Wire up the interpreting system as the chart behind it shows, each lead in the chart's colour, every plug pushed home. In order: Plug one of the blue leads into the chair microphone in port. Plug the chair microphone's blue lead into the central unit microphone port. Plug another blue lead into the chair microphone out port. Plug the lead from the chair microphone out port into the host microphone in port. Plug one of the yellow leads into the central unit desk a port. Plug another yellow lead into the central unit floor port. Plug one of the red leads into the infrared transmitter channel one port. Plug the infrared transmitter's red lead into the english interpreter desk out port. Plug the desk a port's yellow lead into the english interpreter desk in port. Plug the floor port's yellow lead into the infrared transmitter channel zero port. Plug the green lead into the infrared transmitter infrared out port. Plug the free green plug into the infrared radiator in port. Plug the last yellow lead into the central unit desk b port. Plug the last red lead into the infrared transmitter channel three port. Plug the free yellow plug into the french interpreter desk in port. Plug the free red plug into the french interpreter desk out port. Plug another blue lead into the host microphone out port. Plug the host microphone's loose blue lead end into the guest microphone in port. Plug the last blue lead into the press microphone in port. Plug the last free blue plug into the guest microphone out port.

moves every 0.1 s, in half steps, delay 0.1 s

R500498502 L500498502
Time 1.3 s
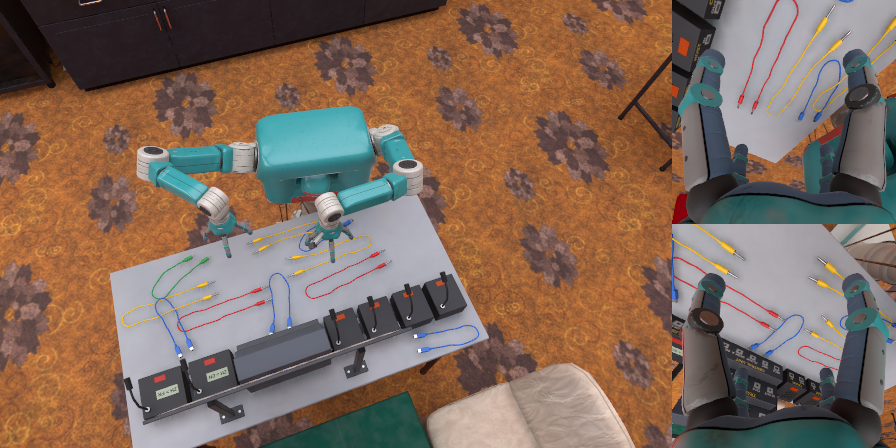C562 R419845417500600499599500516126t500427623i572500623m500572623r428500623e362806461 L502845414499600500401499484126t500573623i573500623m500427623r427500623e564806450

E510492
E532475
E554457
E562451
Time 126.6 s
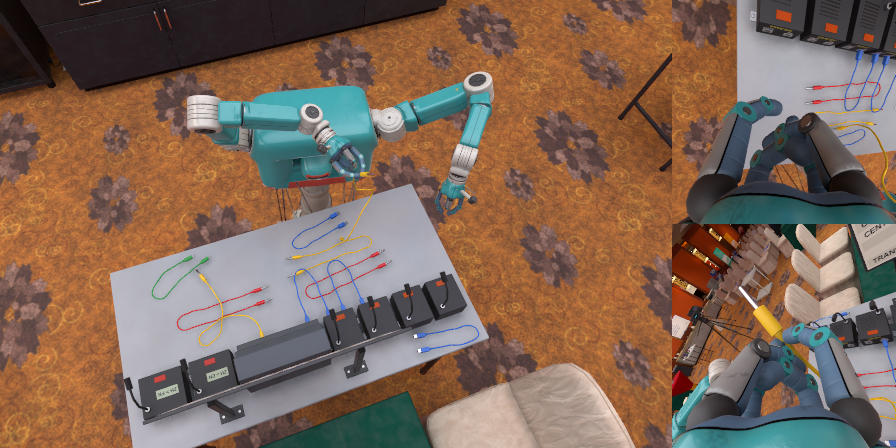C562 R523780434566529430481596521000t500517596i507500621m500484570r492500621e418749462 L601845441488590459473457414000t500483597i512500623m500516570r488500623e628796533

R448602465529522524500e502514474
R439596459531522524500e492520469
R441584462530520520500e486522468
R461550476518512513500e489514478
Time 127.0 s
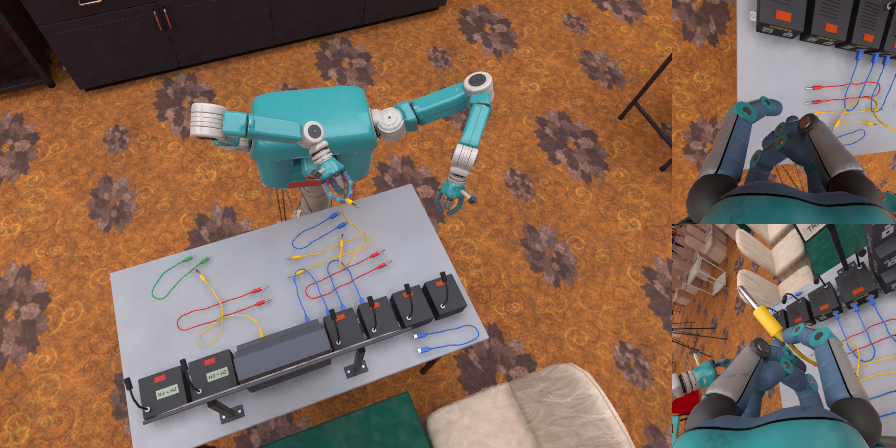C562 R512804426547554430470584545000t500517596i507500621m500484570r492500621e419752457 L601844441488590459473457414000t500483597i512500623m500516571r488500623e628796533

Re497504494
R500500502
R502496502
hold
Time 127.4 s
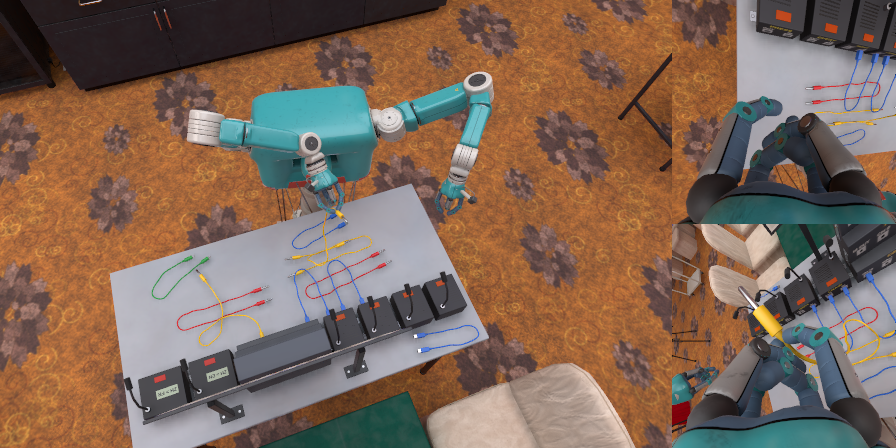C562 R507811423540562433468578553000t500517596i507500621m500484570r492500621e418754454 L601844441488590459473457414000t500483597i512500623m500516570r488500623e628796533

hold
hold
R500496502
R500496500
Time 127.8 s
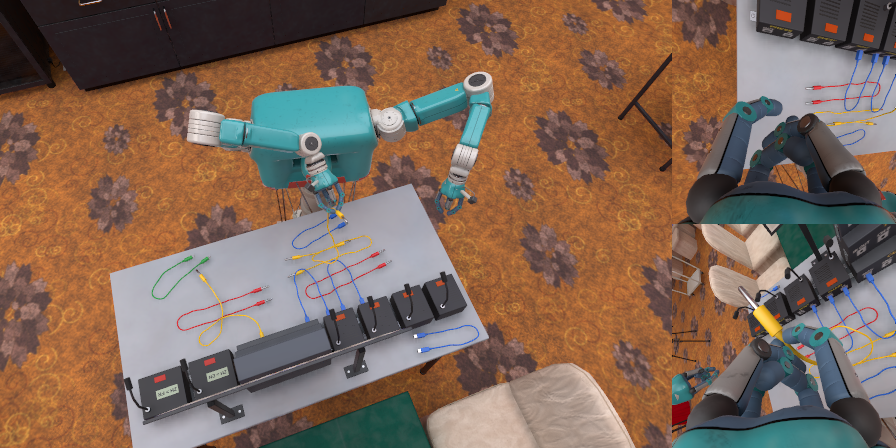C562 R507811423540562433468578553000t500517596i507500621m500484570r492500621e418754454 L601844441488590459473457414000t500483596i512500623m500516571r488500623e628796533

hold
hold
hold
R472536482513508508500
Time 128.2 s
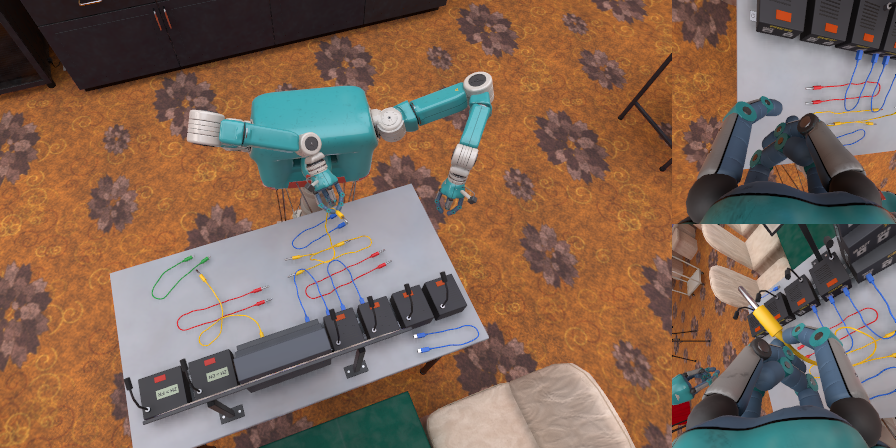C562 R507811423540562433468579553000t500517596i507500621m500484570r492500621e417754454 L601844441488590459473457414000t500483597i512500623m500516571r488500623e628796533

R443574462528518514500
R430590452534522517500e479534459
R432592452532520514500e479536459
R433590457529516512500e475542458
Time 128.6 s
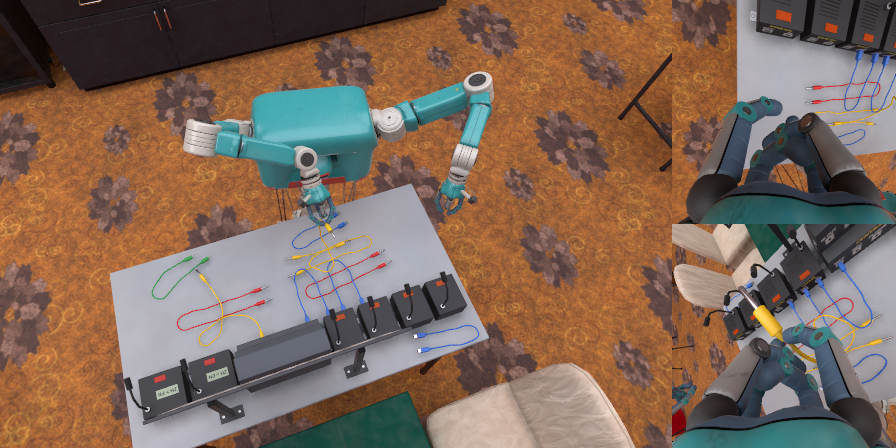C562 R497824416528575440468566568000t500517596i507500621m500484570r492500621e414759448 L601844441488590459473457414000t500483597i512500623m500516570r488500623e628796533

R433590457523514509500
R432590454511508506500
R432592454
R431592456500500500500
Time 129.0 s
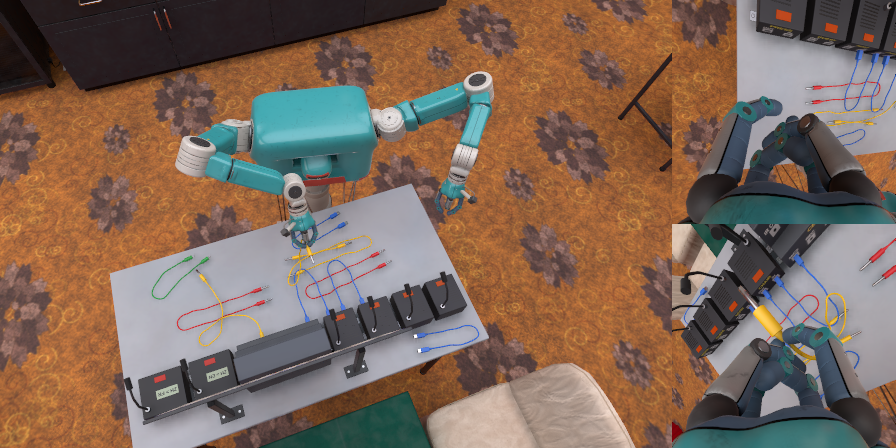C562 R483845406517586451471551581000t500517596i507500621m500484570r492500621e408769439 L601845441488590459473457414000t500483597i512500623m500516571r488500623e628796533

R431590458e457552476
R431590456e459554478
R431590456e459560478
R431592456e458564480
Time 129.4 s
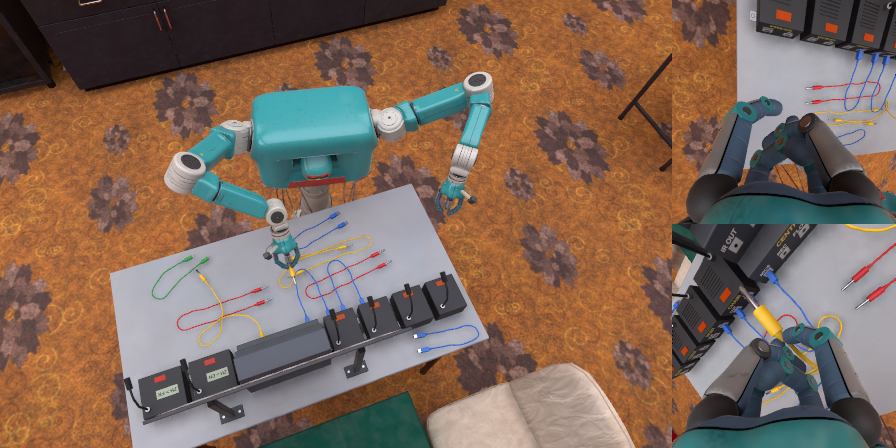C562 R468865396517586452471551581000t500517596i507500621m500484570r492500621e398781433 L601845441488590459473457414000t500483597i512500623m500516570r488500623e628796533

R433592457e462564483
R440594453e472570482
R448596453e482570481
R466594455e501572478
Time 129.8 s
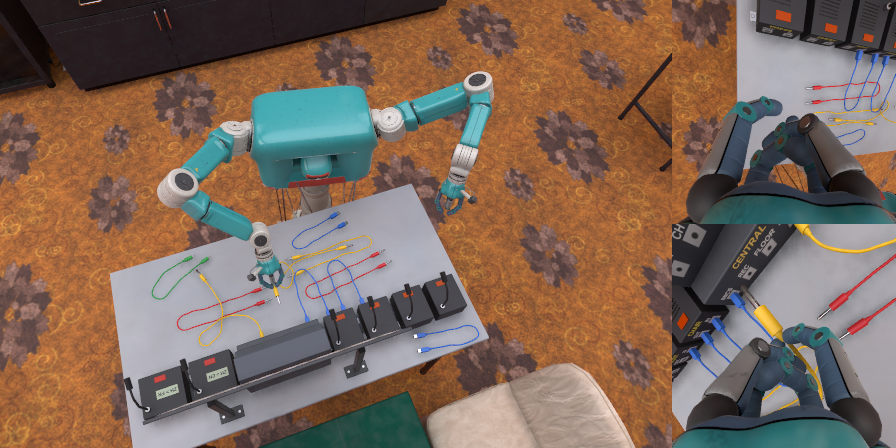C562 R453886386517586452471551581000t500517596i507500621m500484570r492500621e391795429 L601844441488590459473457414000t500483596i512500623m500516571r488500623e628796533

R487586460e511570477
R500568468e519558480
R505546478e518540486
R503522490
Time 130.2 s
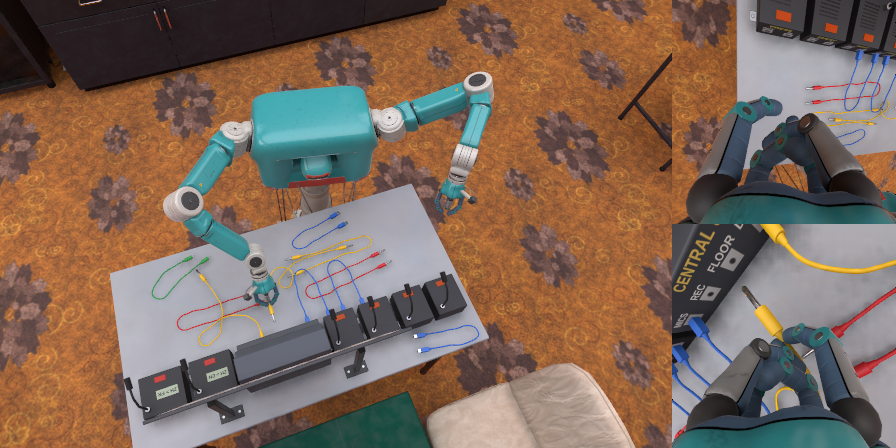C562 R449905377517586452471551581000t500517596i507500621m500484570r492500621e392809425 L601845441488590459473457414000t500483597i512500623m500516570r488500623e628796533

hold
hold
hold
R508500485498502498500
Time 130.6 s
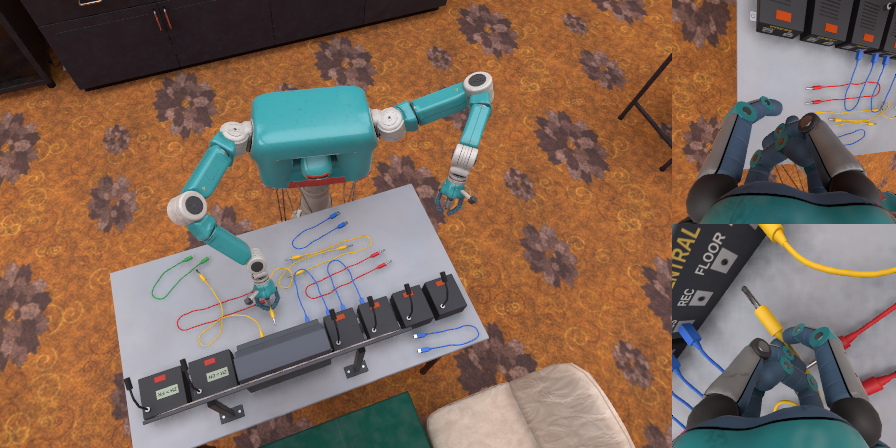C562 R449909376517586452471551581000t500517596i507500621m500484570r493500621e394812424 L601844441488590459473457414000t500483597i512500623m500516570r488500623e628796533

R514502470494504497500
R514502468
R512500473
R506498485
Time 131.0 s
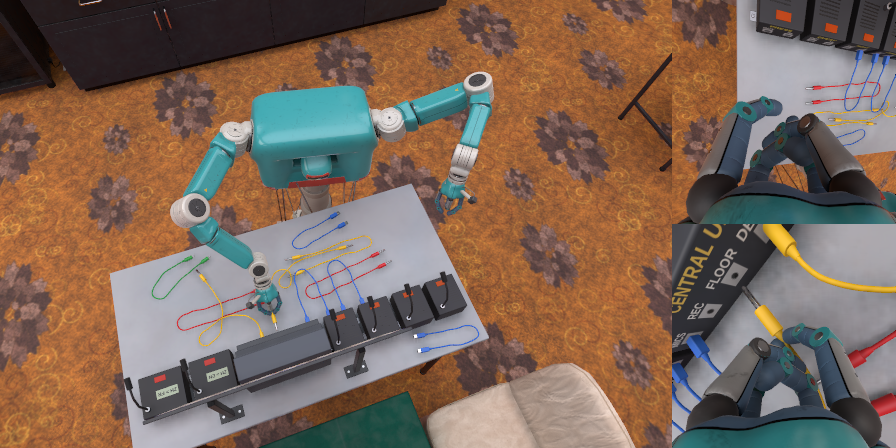C562 R452909371517585449473553580000t500517596i507500621m500484570r493500621e396814423 L601845441488590459473457414000t500483596i512500623m500516570r488500623e628796533

hold
R500496500
hold
hold
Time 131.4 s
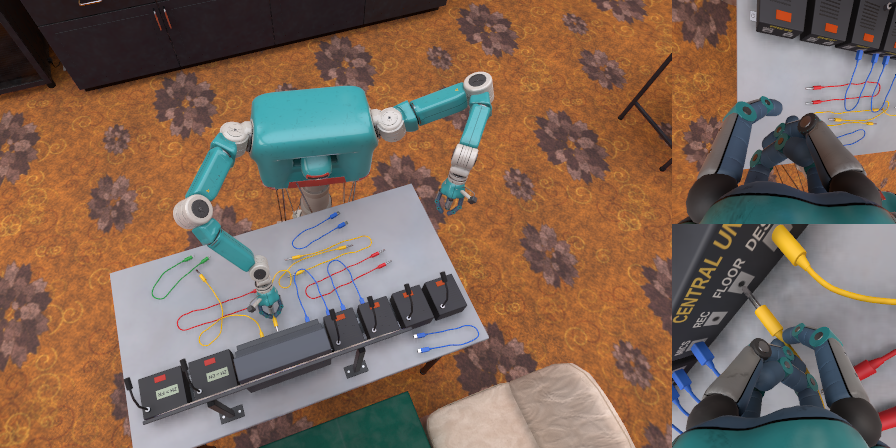C562 R453909369517585449473553580000t500517596i507500621m500484570r493500621e398815422 L601844441488590459473457414000t500483597i512500623m500516570r488500623e628796533

R500498500498500498500
hold
R501498496498500500500
R503496494
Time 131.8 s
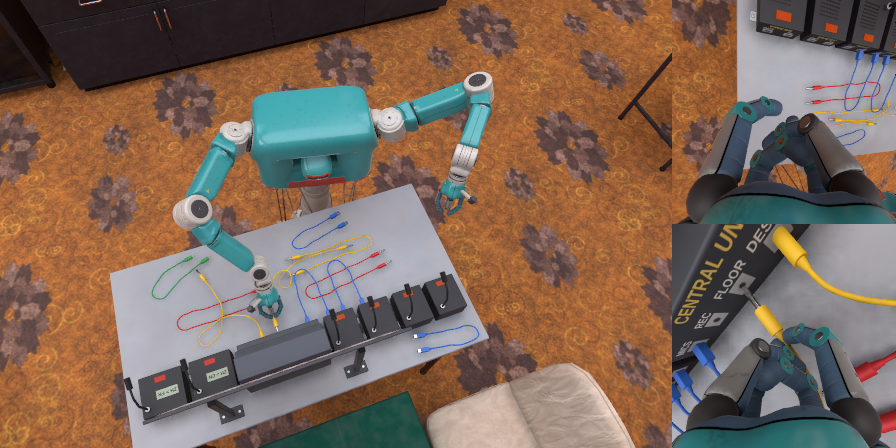C562 R453909368518584449474554580000t500517596i507500621m500484570r493500621e397815422 L601845441488590459473457414000t500483596i512500623m500516570r488500623e628796533

R503496494e510496497
R503496492
R503498492
R503498494
